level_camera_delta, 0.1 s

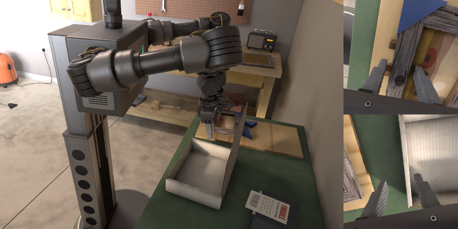R 179 562 831, 16 99 -5, -30 0 -95, 45. L 219 613 1031, 0 100 0, 96 0 -27, 46. Base. Camera 1525, 2 50 86, 100 -4 0

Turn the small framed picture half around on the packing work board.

R500500499 L500500500500500500460 B500500500
